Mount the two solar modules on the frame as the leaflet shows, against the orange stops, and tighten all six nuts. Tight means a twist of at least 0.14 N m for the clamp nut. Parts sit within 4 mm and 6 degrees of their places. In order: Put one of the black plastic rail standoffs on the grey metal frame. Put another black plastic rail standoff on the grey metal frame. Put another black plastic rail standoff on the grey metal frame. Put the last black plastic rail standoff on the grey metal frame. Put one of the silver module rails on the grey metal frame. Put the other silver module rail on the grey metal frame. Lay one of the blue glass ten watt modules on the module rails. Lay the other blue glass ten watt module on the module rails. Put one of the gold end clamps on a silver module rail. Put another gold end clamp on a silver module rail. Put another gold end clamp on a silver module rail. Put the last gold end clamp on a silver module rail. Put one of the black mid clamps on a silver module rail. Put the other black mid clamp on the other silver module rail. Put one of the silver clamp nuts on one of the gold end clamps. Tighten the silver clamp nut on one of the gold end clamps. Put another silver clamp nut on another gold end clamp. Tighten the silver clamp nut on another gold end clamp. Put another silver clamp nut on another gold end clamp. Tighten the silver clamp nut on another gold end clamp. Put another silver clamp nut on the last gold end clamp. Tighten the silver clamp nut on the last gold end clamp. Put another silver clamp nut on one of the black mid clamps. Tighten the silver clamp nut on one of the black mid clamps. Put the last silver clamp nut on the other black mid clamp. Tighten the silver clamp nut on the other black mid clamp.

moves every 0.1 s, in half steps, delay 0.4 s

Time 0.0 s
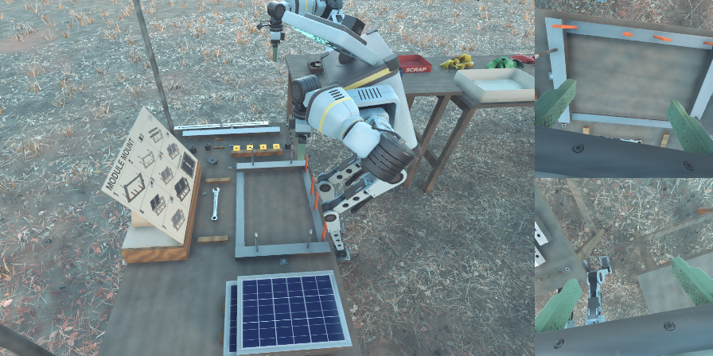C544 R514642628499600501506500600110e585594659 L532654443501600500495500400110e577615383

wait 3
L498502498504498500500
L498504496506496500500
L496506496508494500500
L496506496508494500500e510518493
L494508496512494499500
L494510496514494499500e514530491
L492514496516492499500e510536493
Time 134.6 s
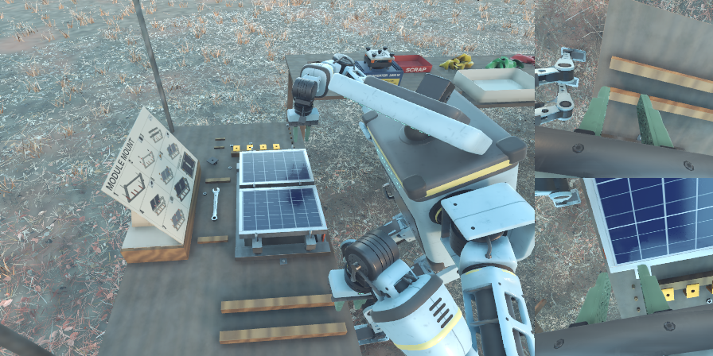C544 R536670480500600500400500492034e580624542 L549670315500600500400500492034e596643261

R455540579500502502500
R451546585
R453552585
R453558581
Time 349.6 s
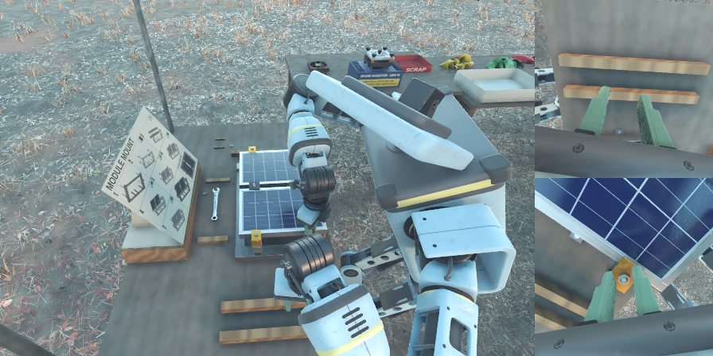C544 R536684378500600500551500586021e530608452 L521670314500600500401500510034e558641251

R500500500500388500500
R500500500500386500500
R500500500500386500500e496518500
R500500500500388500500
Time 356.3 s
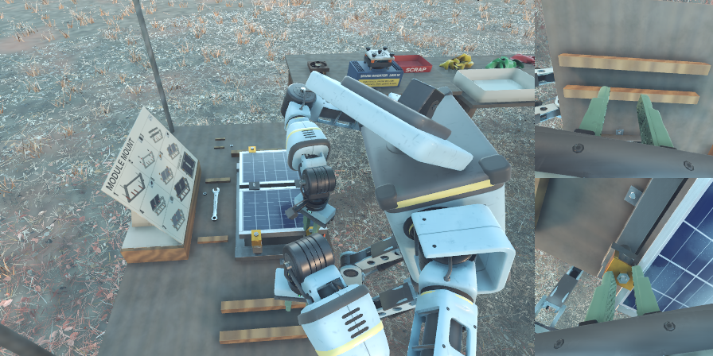C544 R536684378500600500420500561021e528616454 L521670314500600500401500510034e558641251

R500498500500386500500
R500500500500386500500
R500502500500388500500e498512500
R500500500500388500500
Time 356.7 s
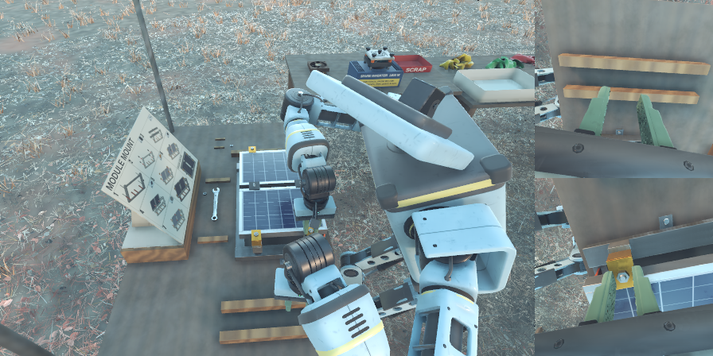C544 R536684378500600499402500482021e527621455 L521670314500600500401500510034e558640251

R500500500498388500500
R500500500498386500500e500508500
R500500500500386500500
R500500500500388500500
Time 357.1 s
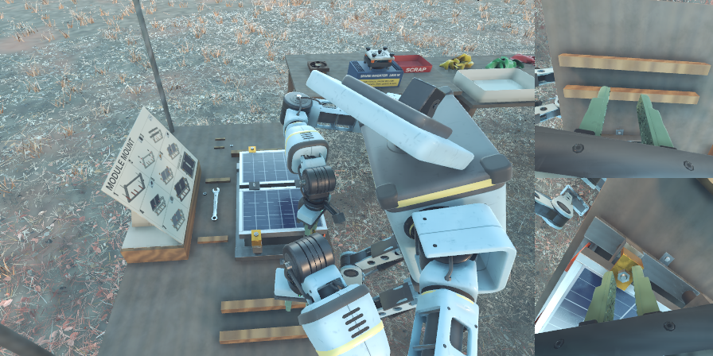C544 R536684378500600500448500415021e526623455 L521670314500600500401500510034e558640251

R502502500500388500500
R500498500498386500500e498506502
R500498500498402500479
R500500500500480500500
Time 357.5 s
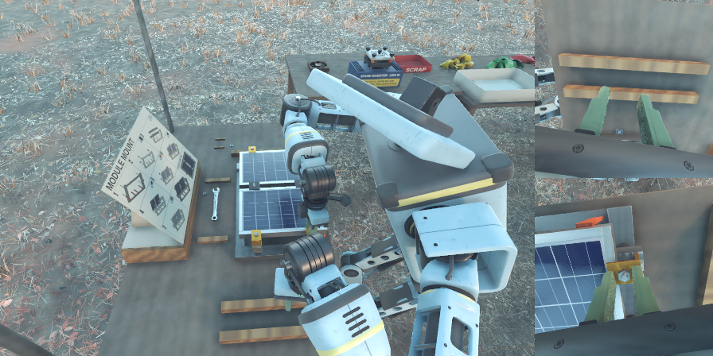C544 R536683378500600500528500404021e526625455 L521670314500600500401500510034e559640251

R500498500500564500500e502490498
R498502500500604500500
R498502500500612500500
R498502500502614500500e502488496
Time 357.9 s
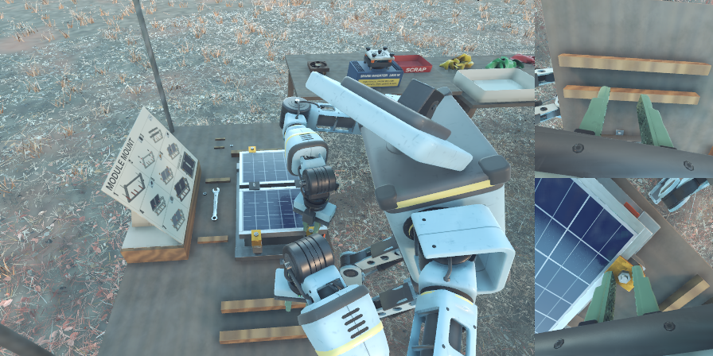C544 R536684378500600500588500452020e526627455 L521670314500600500401500510034e558641251

R498502500502614500500
R498502500500614500500
R498502500500612500500e500490502
R498502500502612500500
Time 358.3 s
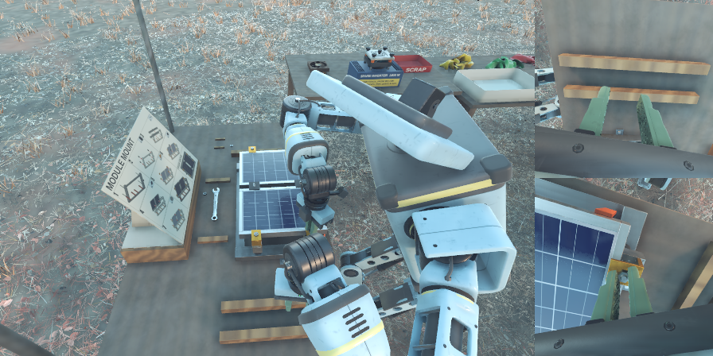C544 R536683378500600499544500410012e526626455 L521670314500600500401500510034e558640251

R498502500502614500500
R498502500500614500500e502486502
R498502500500614500500
R498502500502614500500
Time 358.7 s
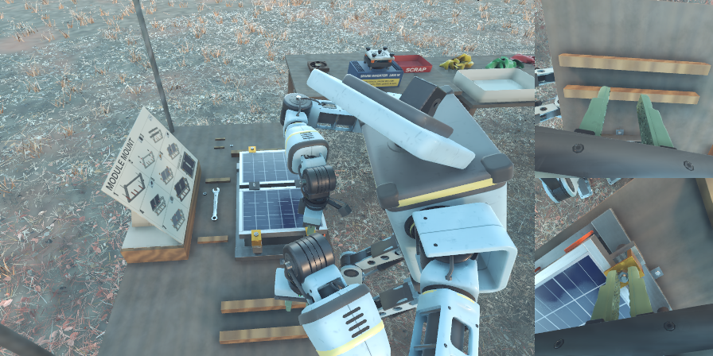C544 R536683378500600499463499407012e526623455 L521670314500600500401500510034e558641251

R498502502502612500500e502484496
R498502502502612500500
R498502502502612500500e504480498
R498502502502614500500
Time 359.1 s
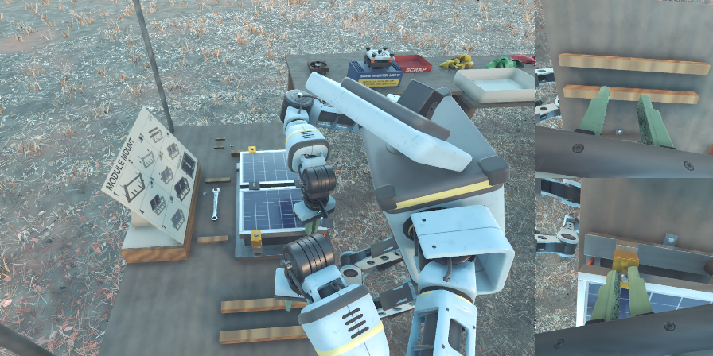C544 R536683378500600499406500465012e527621455 L521670314500600500401500510034e558641251

R498502502502614500500
R498502502500614500500e506478496
R498502502500614500500
R498502502502612500500
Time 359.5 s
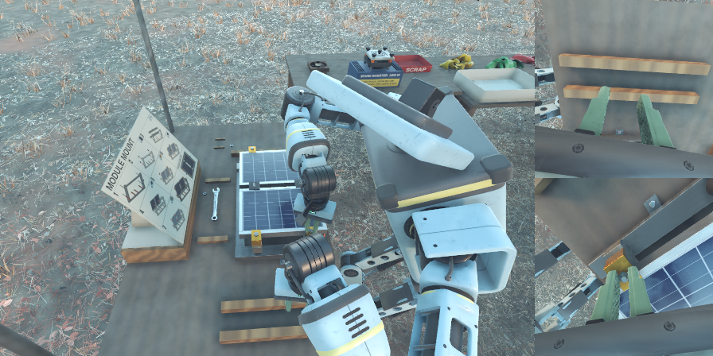C544 R536683378500600500411500545012e527617454 L521670314500600500401500510034e558640251

R498502502502614500500e506478494
R498502502502614500500
R498502502502612500500
R498502502502612500500e510472491
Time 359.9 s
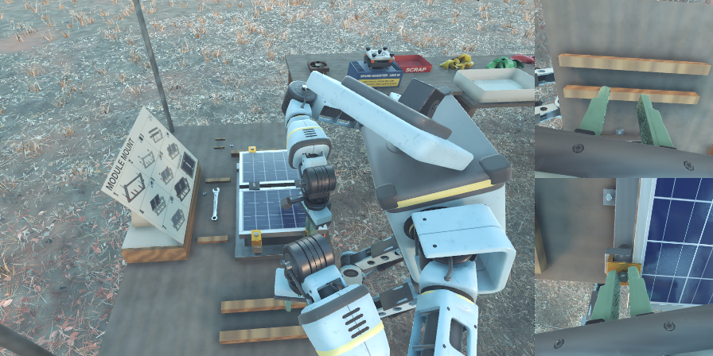C544 R536683378500600499474501597012e528613454 L521670314500600500401500510034e558641251

R498502502500606500500
R498502500500568502500
R500500500500468500500
hold
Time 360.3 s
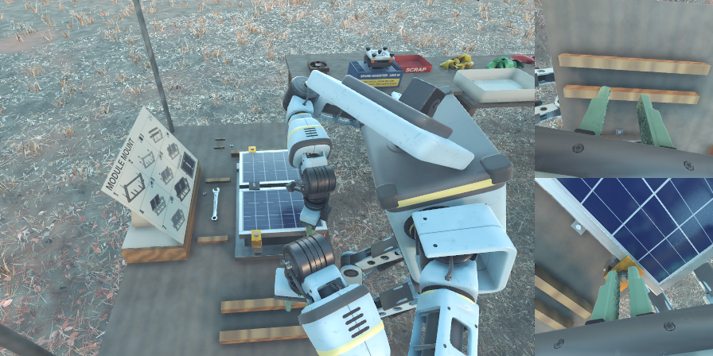C544 R536684378500600500554500584012e529609452 L521670314500600500401500510034e558640251

hold
hold
R500500500500498500500
R500500500500504500500
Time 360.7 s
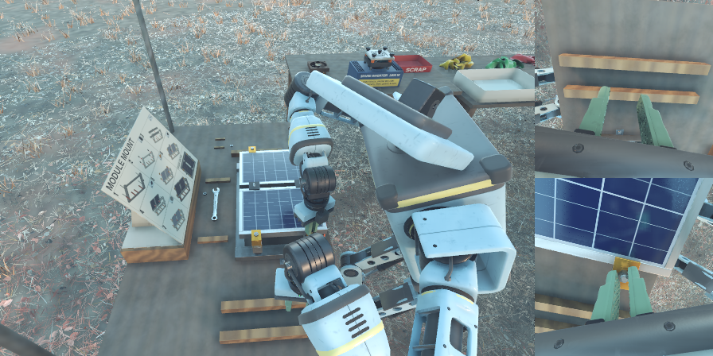C544 R536684378500600500580500560012e530607452 L521670314500600500401500510034e558641251

R500500500500518500500
R500500500500522500500
R500500500500514500500
hold
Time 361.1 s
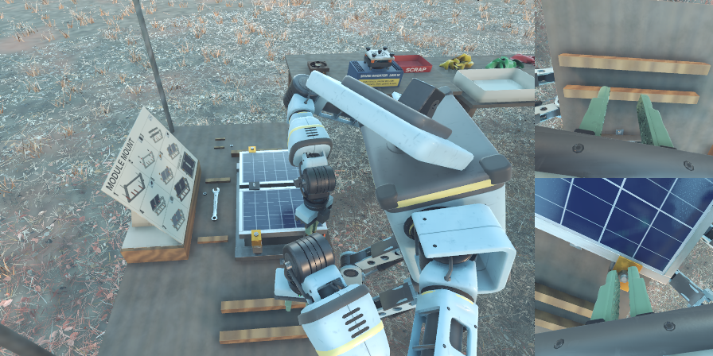C544 R536684378500600500574500568012e530608452 L521670314500600500401500510034e558641251

hold
R500500500500502500510
R500500500500502500509
hold
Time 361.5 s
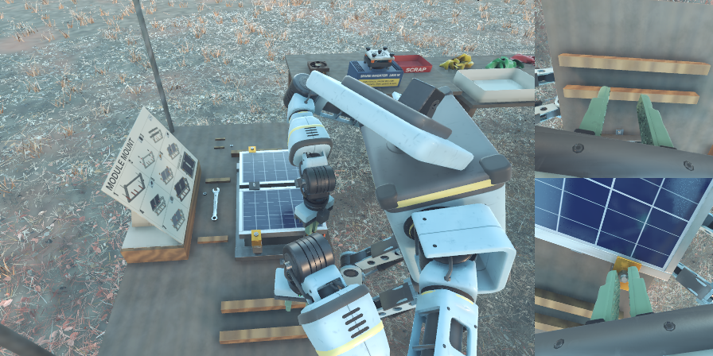C544 R536684378500600499580500560012e530607452 L521670314500600500401500510034e558641251

hold
R496490502e504490500
R490470507502498500500e506482508
R471464520502492502506e507482524
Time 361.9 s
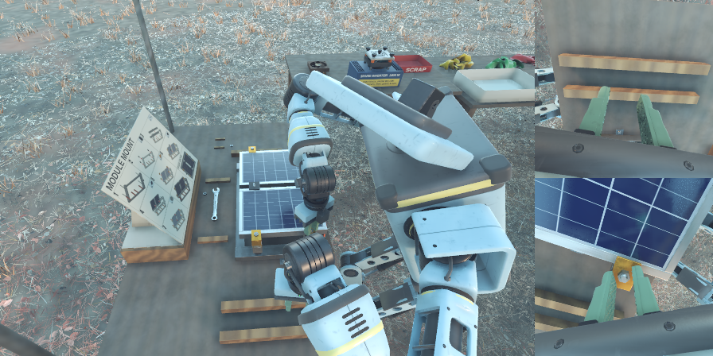C544 R536684378500600499580500559021e530607452 L521670314500600500401500510034e558641251

R440478542502482506500
R417494559504474508500
R408500566504472508500
R410502565504472508500
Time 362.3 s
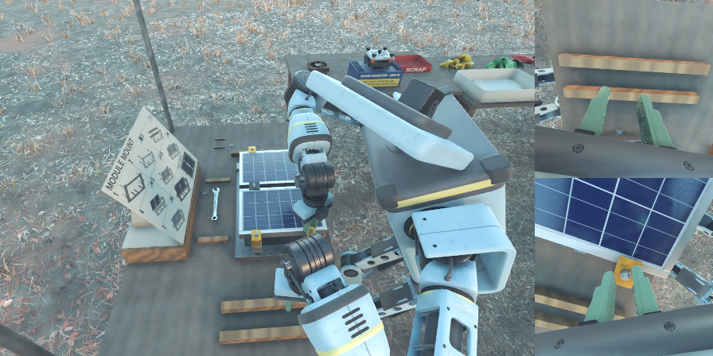C544 R534680379500600500580500560021e531605453 L521670314500600500401500510034e558641251

R410500563505472510500e507506546
R410500563505472510500e506506538
R410500563504472508500e506510538
R410502563504472508500
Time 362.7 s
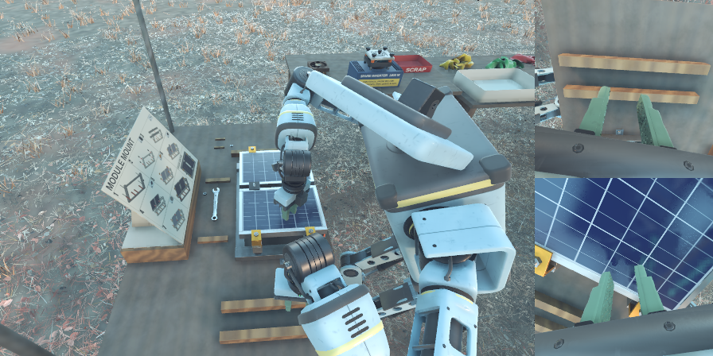C544 R517678392494600502567502574027e531606463 L521670314500600500401500510034e558641251

R408500564505472510500
R408498564505472510500 L500500500
R409500561505472510500e503512520
R410500563505472510500
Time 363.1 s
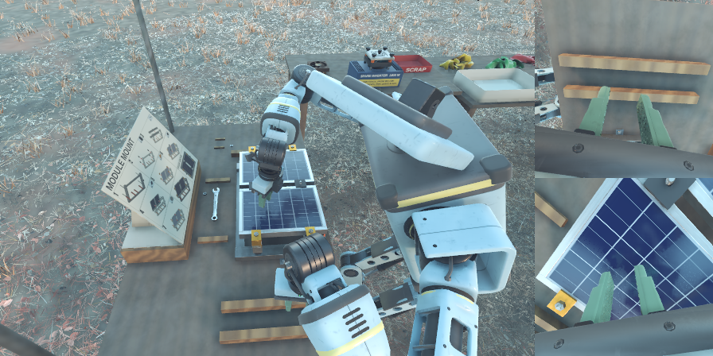C544 R498678405488599503551503586027e533608472 L521670314500600500401500510034e558640251

R409500561505472510500
R409502561504474508500
R409502561504474508500
R409504561505472510500e494522494
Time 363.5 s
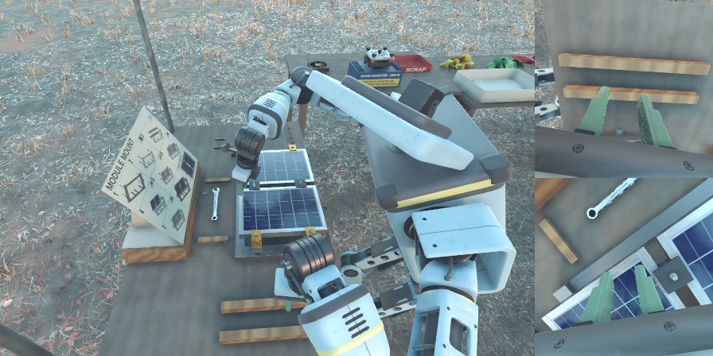C544 R478678419480598503531503595027e533612478 L521670314500600500401500510034e558641251

R409510559503470512500e491528490
R417524555501472510500e489534485
R431550546500476508500e487548481
R450570531500482508500
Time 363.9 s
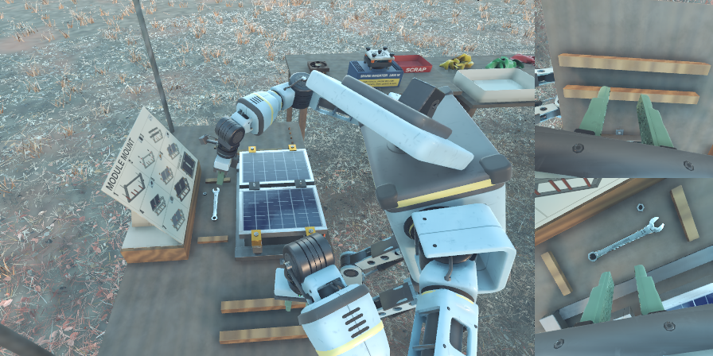C544 R458678433475597502512501599027e532618479 L521670314500600500401500510034e558640251

R473592516
R488584505
R498562500
R500534498
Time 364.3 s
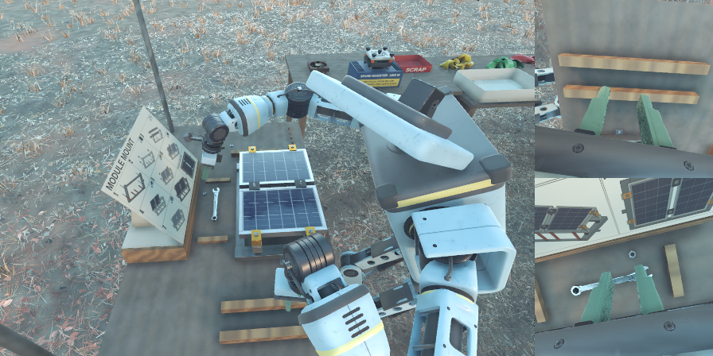C544 R442685444469595497493501600027e530625476 L521670314500600500401500510034e558640251

R502514498
hold
hold
R496518504
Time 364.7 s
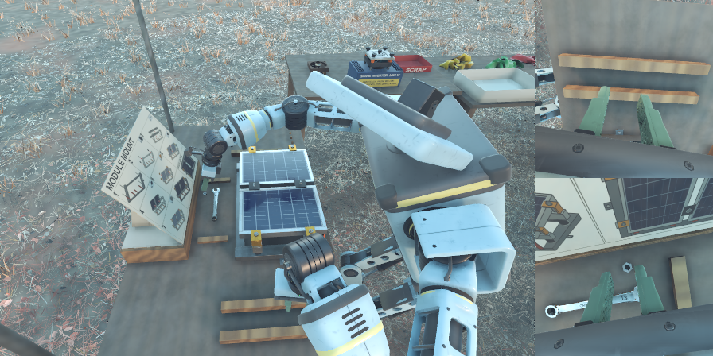C544 R440701446467595497491500600027e529636474 L521670314500600500401500510034e558641251

R492534506
R492538502
R492528500
R494522500
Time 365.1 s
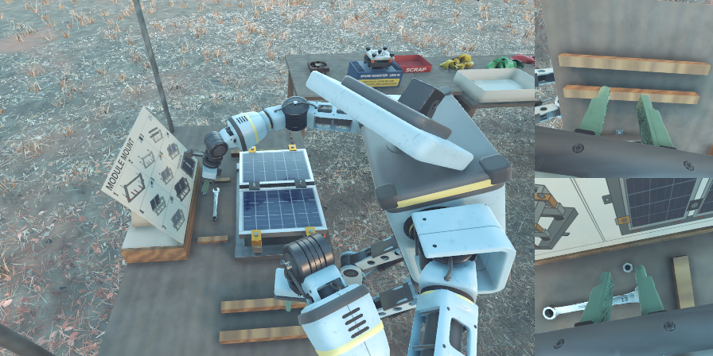C544 R440702445467594497491500600027e529637474 L521670314500600500401500510034e558641251

R494520498
hold
hold
hold
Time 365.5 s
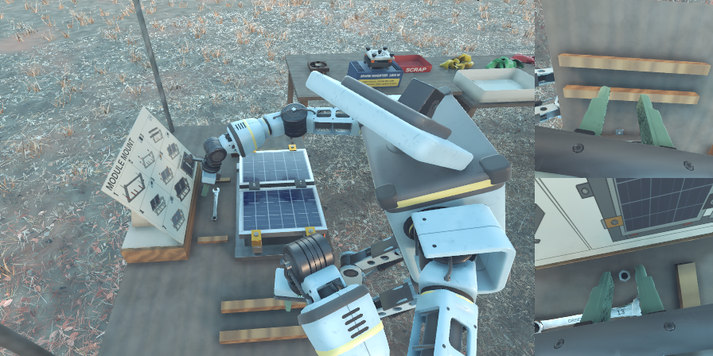C544 R438709446467594497491500600027e528642470 L521670314500600500401500510034e558641251

R500500502500500500473
hold
hold
hold
hold
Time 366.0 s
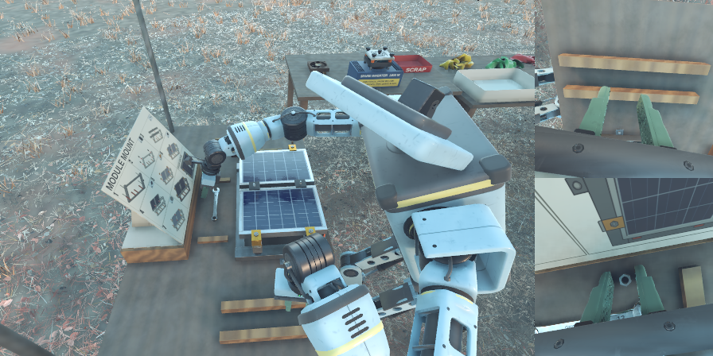C544 R437711446467594497491500600027e528644468 L521670314500600500401500510034e558641251

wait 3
R500478500
R500452500e501464512
R502424498500498500500
R508410498500496500500
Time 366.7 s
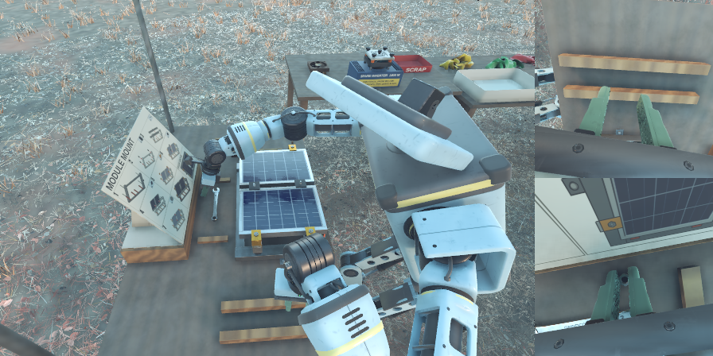C544 R437711446467594497491500600012e528644468 L521670314500600500401500510034e558641251

R520404493500494500500
R529410490500490500500
R545426485500482498500e523446549
R563446480500474498500e529452558
